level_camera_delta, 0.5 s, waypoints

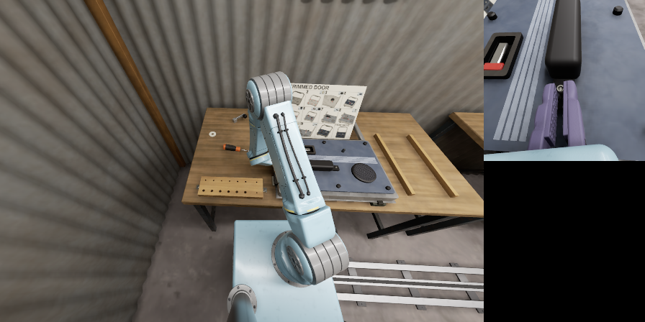R 248 634 427, 93 37 4, 9 -13 -99, 8. Base. Head 0 55. Camera 741, 0 82 57, 100 0 0

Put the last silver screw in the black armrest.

R500511499500500500492
